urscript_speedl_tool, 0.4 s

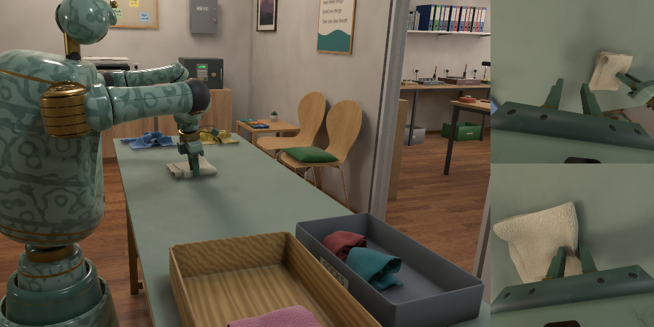R -164 446 1450, 8 98 18, 42 13 -90, 26. L -244 339 1698, 11 94 -32, 30 -34 -89, 34. Base. Camera 469, 1 28 96, 100 -2 0

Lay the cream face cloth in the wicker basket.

speedl(in_tool([0.000, -0.009, 0.001, -0.01, 0.01, 0.01]), a=5) # right
rq_move(221) # right
speedl(in_tool([0.000, 0.000, 0.000, 0.00, 0.00, 0.00]), a=5) # left
rq_move(176) # left
set_base([0.000, 0.000, 0.000])
